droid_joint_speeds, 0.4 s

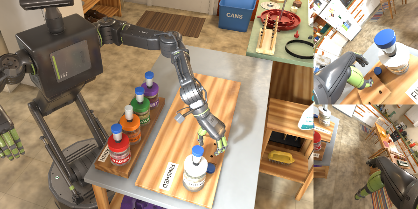R joints 53 83 -11 128 87 -98 39, 360 -352 281, 0 0 -100, 100 0 0, 96, tips 15 -12 123, 21 106 124, 4 106 125, -13 107 122, -28 104 102. L joints 95 25 -99 59 68 -63 55, 697 196 123, -1 0 -100, -97 -23 1, 49, tips 15 -15 124, 24 -79 125, 7 -79 125, -10 -40 66, -21 -39 60. Torso joints 376. Base. Camera 1112 -414 991, -56 48 -68, 65 76 0

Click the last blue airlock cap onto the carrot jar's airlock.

[0.00, 0.00, 0.00, 0.01, 0.00, -0.01, 0.01, 0.00, 0.000, 0.000, 0.000, 0.000, 0.000, 0.000, 0.000, 0.000, 0.000, 0.000, 0.000, 0.000, 0.000, 0.000, 0.000, -0.26, -0.32, 0.01, -0.59, -0.09, 0.15, 0.03, 0.49, 0.000, 0.000, 0.000, 0.000, 0.000, 0.000, 0.000, 0.000, 0.000, 0.000, 0.000, 0.000, 0.000, 0.000, 0.000, 0.000, 0.000, 0.000, 0.000]
